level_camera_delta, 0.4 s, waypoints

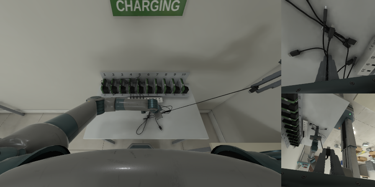R 513 333 251, -68 71 -18, 26 0 -97, 15. L 158 785 305, 33 94 12, -34 0 94, 3. Base. Head 0 56. Camera 804, 0 83 56, 100 0 0

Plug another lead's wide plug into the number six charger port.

R500501500500500500485 L499501500500500500497 B500500500
